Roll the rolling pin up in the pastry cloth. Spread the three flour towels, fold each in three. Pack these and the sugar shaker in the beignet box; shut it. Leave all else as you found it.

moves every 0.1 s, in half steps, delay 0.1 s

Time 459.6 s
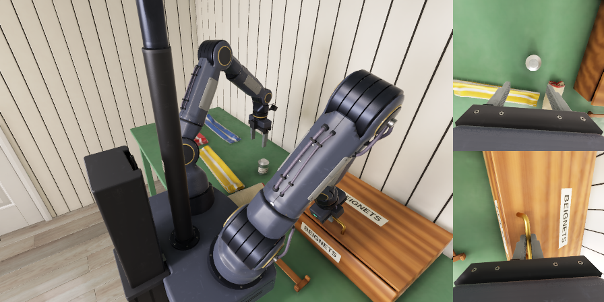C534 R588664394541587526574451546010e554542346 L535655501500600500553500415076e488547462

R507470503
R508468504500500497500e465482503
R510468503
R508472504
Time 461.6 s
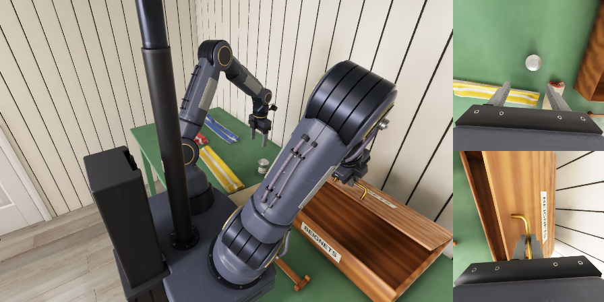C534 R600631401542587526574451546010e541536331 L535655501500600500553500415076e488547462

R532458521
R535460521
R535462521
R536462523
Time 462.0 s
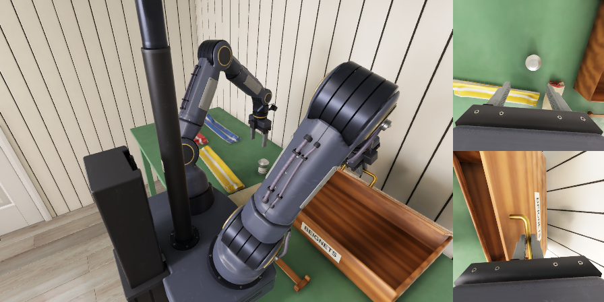C534 R606622405542587526574451546010e542536331 L535655501500600500553500415076e488547462

R536464523
R536468523
R538468525
R539470524
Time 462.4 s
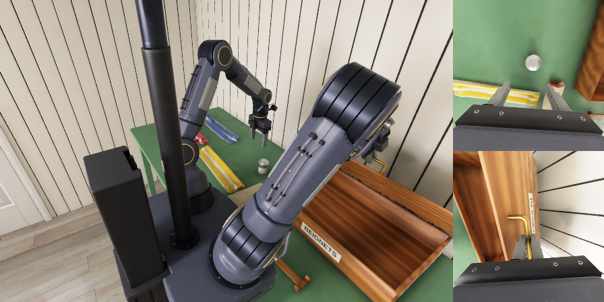C534 R613615410542587526574451545010e545537334 L535655501500600500553500415076e488547462

R540472525
R540472525
R540476525
R542476527
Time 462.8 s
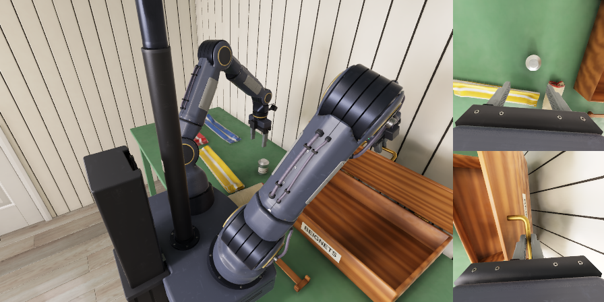C534 R622608415542587526574450545010e550540340 L535655501500600500553500415076e488547462

R542478527
R538482525
R523490515
R509498506
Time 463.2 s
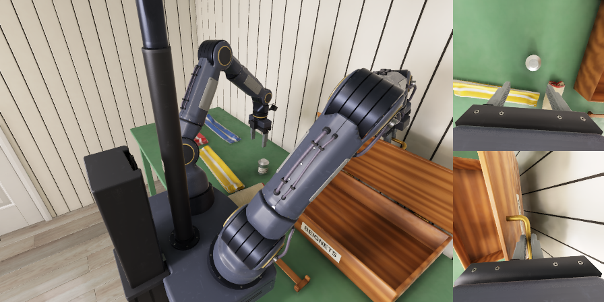C534 R629604420542587526574450545010e554542344 L535655501500600500553500415076e488547462

hold
R501502502
R504500502
R518494512500498503500
R532488521
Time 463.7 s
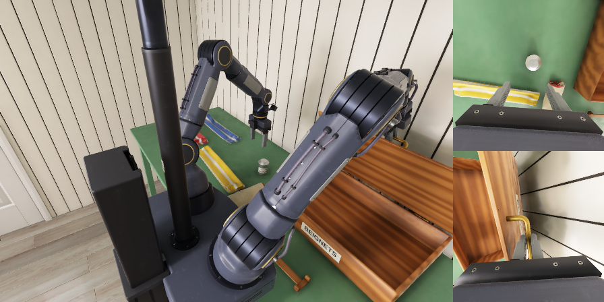C534 R630603420543587526574450545010e555543345 L535655501500600500553500415076e488547462

R542486527
R543488528
R544490527500498500500
R543492528
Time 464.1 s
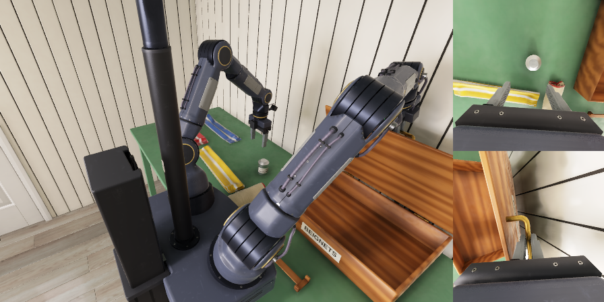C534 R639600426541588525575452546010e562549355 L535655501500600500553500415076e488547462

R540494525
R534496523
R527498517
R523500515
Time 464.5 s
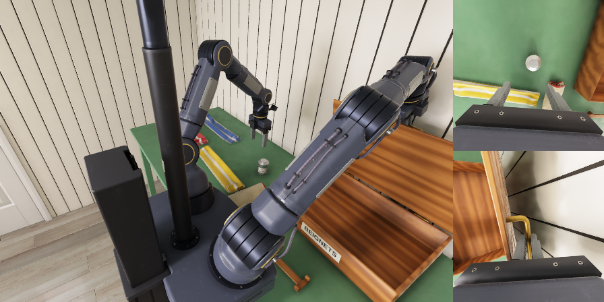C534 R646598430541588525575452546010e566555361 L535655501500600500553500415076e488547462

R513500508
hold
R500502500
hold
R500502500500498500510
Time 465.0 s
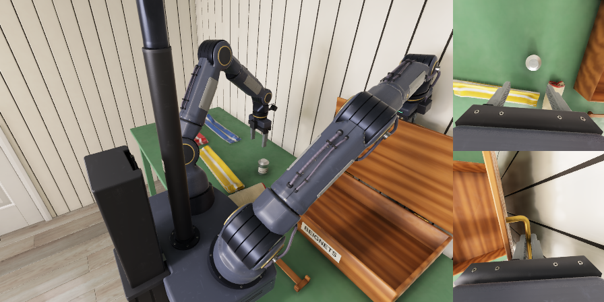C534 R650598432541588525575452546010e569559365 L535655501500600500553500415076e488547462

hold
hold
R497502500
hold
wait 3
